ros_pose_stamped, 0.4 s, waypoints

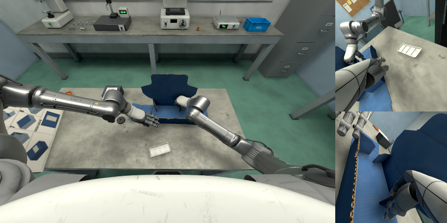R 588 -84 32, 26 -2 -96, 65 74 16, 0, tips 17 32 120, 21 46 119, 7 49 65, -11 47 60. L 436 173 62, 1 13 -99, 4 99 13, 39, tips 30 -105 101, 29 -155 104, 5 -165 110, -19 -160 100. Base. Head 0 56. Camera 120 2 676, 56 0 -83, 0 -100 0
right_pose: {position: {x: 0.5877, y: -0.0840, z: 0.0324}, orientation: {x: 0.355, y: 0.925, z: 0.036, w: 0.128}}
right_gripper: {position: 0.0000}
right_thumb: {thumb_x: 0.0168, thumb_y: 0.0322, thumb_z: 0.1201}
right_index: {index_x: 0.0215, index_y: 0.0465, index_z: 0.1187}
right_middle: {middle_x: 0.0074, middle_y: 0.0490, middle_z: 0.0653}
right_ring: {ring_x: -0.0107, ring_y: 0.0471, ring_z: 0.0603}
left_pose: {position: {x: 0.4364, y: 0.1730, z: 0.0618}, orientation: {x: 0.018, y: 0.998, z: 0.066, w: 0.005}}
left_gripper: {position: 0.0395}
left_thumb: {thumb_x: 0.0304, thumb_y: -0.1045, thumb_z: 0.1012}
left_index: {index_x: 0.0288, index_y: -0.1549, index_z: 0.1041}
left_middle: {middle_x: 0.0048, middle_y: -0.1655, middle_z: 0.1102}
left_ring: {ring_x: -0.0192, ring_y: -0.1603, ring_z: 0.1000}
base: {forward: 0.0000, left: 0.0000, turn_left: 0.000}
head: {pan: 0.001, tilt: 0.978}

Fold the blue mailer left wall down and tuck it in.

right_pose: {position: {x: 0.5910, y: -0.0836, z: 0.0317}, orientation: {x: 0.356, y: 0.926, z: 0.039, w: 0.123}}
right_thumb: {thumb_x: 0.0199, thumb_y: 0.0602, thumb_z: 0.1100}
right_index: {index_x: 0.0265, index_y: 0.0264, index_z: 0.1024}
right_middle: {middle_x: 0.0072, middle_y: 0.0483, middle_z: 0.0674}
right_ring: {ring_x: -0.0107, ring_y: 0.0471, ring_z: 0.0602}
left_pose: {position: {x: 0.4335, y: 0.2415, z: 0.0717}, orientation: {x: -0.019, y: 0.997, z: 0.081, w: 0.002}}
left_gripper: {position: 0.0398}
left_thumb: {thumb_x: 0.0308, thumb_y: -0.1045, thumb_z: 0.1014}
left_index: {index_x: 0.0295, index_y: -0.1549, index_z: 0.1041}
left_middle: {middle_x: 0.0043, middle_y: -0.1656, middle_z: 0.1105}
left_ring: {ring_x: -0.0190, ring_y: -0.1555, ring_z: 0.1058}
base: {forward: 0.0000, left: 0.0001, turn_left: 0.000}
